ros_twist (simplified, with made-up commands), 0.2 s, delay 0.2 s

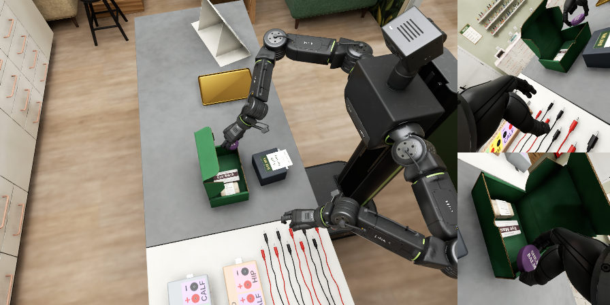R 580 -92 120, 11 -22 -97, 88 47 -1, 50, tips 12 9 105, 20 71 105, 5 71 105, -9 36 47, -18 35 43. L 441 292 171, 8 -3 -100, -94 34 -9, 60, tips 12 -3 104, 20 -76 105, 5 -75 105, -8 -34 56, -18 -33 50. Base. Camera 679 547 1156, -6 -50 -86, -98 20 -4

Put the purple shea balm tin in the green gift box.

right_twist: {linear: {x: 0.002, y: 0.001, z: 0.003}, angular: {x: -0.01, y: 0.01, z: 0.00}}
right_gripper: {position: 0.035}
right_thumb: {thumb_x: 0.000, thumb_y: 0.000, thumb_z: 0.000}
right_index: {index_x: 0.000, index_y: 0.000, index_z: 0.000}
right_middle: {middle_x: 0.000, middle_y: 0.000, middle_z: 0.000}
right_ring: {ring_x: 0.000, ring_y: 0.000, ring_z: 0.000}
right_little: {little_x: 0.000, little_y: 0.000, little_z: 0.000}
left_twist: {linear: {x: -0.002, y: -0.002, z: 0.001}, angular: {x: 0.00, y: 0.00, z: 0.00}}
left_gripper: {position: 0.060}
left_thumb: {thumb_x: 0.000, thumb_y: 0.000, thumb_z: 0.000}
left_index: {index_x: 0.000, index_y: 0.000, index_z: 0.000}
left_middle: {middle_x: 0.000, middle_y: 0.000, middle_z: 0.000}
left_ring: {ring_x: 0.000, ring_y: 0.000, ring_z: 0.000}
left_little: {little_x: 0.000, little_y: 0.000, little_z: 0.000}
cmd_vel: {linear: {x: 0.000, y: 0.000}, angular: {z: 0.00}}
